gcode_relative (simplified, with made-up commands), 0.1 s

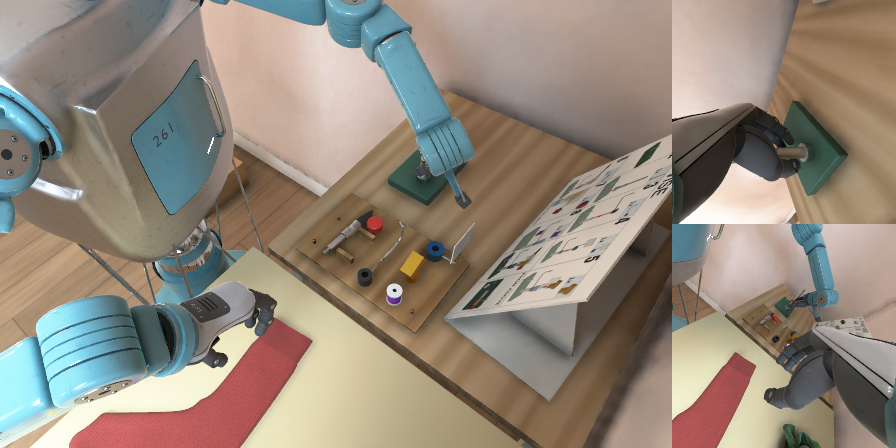R 387 -299 976, 0 0 -100, 38 93 0, 41, tips 15 19 124, 24 74 126, 6 75 125. L 531 181 842, -47 20 -86, -39 -92 0, 22, tips 15 -28 124, 24 -64 126, 6 -66 125. Base. Camera 607 -470 1507, -24 56 -79, 95 31 -7

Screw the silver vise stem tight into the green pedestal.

T1 G91 G1 X0.0 Y0.0 Z0.0 A0.0 B0.0 C0.0 S40.7
T2 G91 G1 X0.0 Y0.0 Z0.0 A0.0 B0.0 C0.0 S13.6
T2 M100 (thumb) 0.0 -0.9 0.0
T2 M100 (index) 0.0 1.4 0.0
T2 M100 (middle) 0.0 1.2 0.0
